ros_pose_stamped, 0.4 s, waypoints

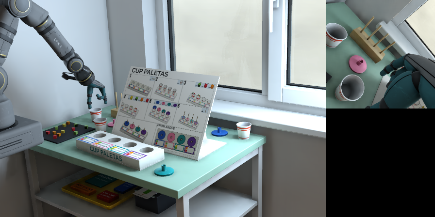R 509 -3 130, -1 0 -100, 100 -4 -1, 47, tips 13 -1 105, 13 80 105, 5 37 63. Base. Camera -685 -1383 640, 72 63 -29, 64 -76 -6
pose: {position: {x: 0.5086, y: -0.0030, z: 0.1300}, orientation: {x: -0.722, y: -0.692, z: 0.004, w: 0.002}}
gripper: {position: 0.0466}
thumb: {thumb_x: 0.0128, thumb_y: -0.0010, thumb_z: 0.1045}
index: {index_x: 0.0130, index_y: 0.0795, index_z: 0.1052}
middle: {middle_x: 0.0050, middle_y: 0.0367, middle_z: 0.0629}
base: {forward: 0.0000, left: 0.0000, turn_left: 0.000}

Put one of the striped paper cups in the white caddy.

pose: {position: {x: 0.5242, y: 0.0112, z: 0.0772}, orientation: {x: -0.726, y: -0.688, z: 0.002, w: 0.000}}
gripper: {position: 0.0462}
thumb: {thumb_x: 0.0129, thumb_y: -0.0007, thumb_z: 0.1044}
index: {index_x: 0.0131, index_y: 0.0796, index_z: 0.1052}
middle: {middle_x: 0.0052, middle_y: 0.0366, middle_z: 0.0622}
base: {forward: 0.0000, left: 0.0002, turn_left: 0.000}
